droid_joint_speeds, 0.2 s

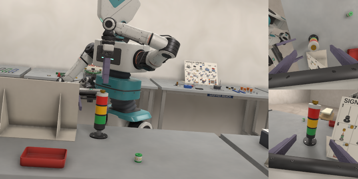R joints 33 23 -77 126 -1 -46 41, 360 153 115, 49 80 -34, 85 -52 0, 128. L joints 120 55 -95 106 -68 104 -167, 407 266 290, -1 0 -100, 65 76 0, 128. Torso joints 351. Base. Camera 1516 1427 514, -74 -65 -16, -67 74 11

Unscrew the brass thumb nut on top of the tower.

[0.00, 0.00, 0.00, -0.01, 0.01, 0.01, 0.00, 0.00, -0.01, -0.01, 0.00, -0.01, 0.00, 0.00, -0.01, 0.00, 0.000, -0.002, -0.001, 0.00]
